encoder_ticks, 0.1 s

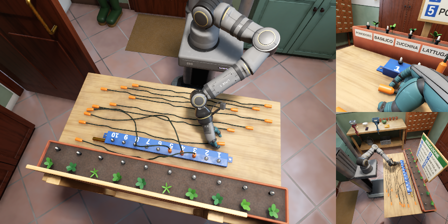R joints -66 86 -66 117 -30 -75 122, 502 141 12, 0 58 -82, 100 0 0, 22, tips 13 16 104, 13 63 105, 6 37 62. Torso joints 579. Base. Camera 795 17 892, -40 -12 -91, -20 98 -4
1300,3025,1301,3383,1702,1198,3432,22,13,16,104,13,63,105,6,37,62,579,0,0,2048

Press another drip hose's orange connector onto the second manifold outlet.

1300,3025,1301,3383,1703,1198,3432,22,13,16,105,13,63,105,6,37,62,579,0,0,2048
